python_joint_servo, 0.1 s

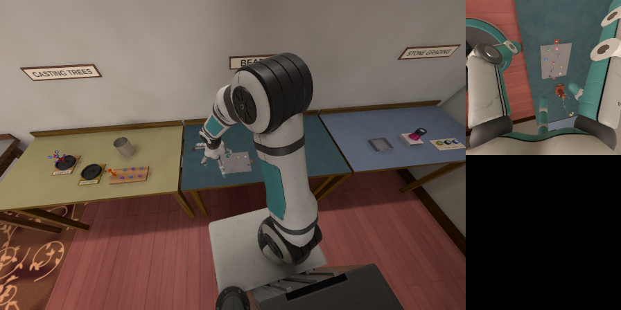R joints -19 22 124 -17 24 98, 519 132 1084, 22 -5 -97, 43 -89 14, 109, tips 0 -67 147, 113 -37 129, 35 49 147, -35 49 147, -113 -37 129. Torso joints 863. Camera 12 170 1799, 56 -14 -81, -24 -97 0
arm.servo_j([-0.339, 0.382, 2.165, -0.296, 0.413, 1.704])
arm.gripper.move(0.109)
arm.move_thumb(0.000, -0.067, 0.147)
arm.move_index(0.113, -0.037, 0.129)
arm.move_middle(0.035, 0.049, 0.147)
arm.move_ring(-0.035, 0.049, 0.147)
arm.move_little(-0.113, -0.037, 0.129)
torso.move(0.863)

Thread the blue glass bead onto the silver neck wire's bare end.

arm.servo_j([-0.278, 0.495, 2.104, -0.257, 0.398, 1.520])
arm.gripper.move(0.091)
arm.move_thumb(0.000, -0.059, 0.147)
arm.move_middle(0.028, 0.040, 0.147)
arm.move_ring(-0.028, 0.040, 0.147)
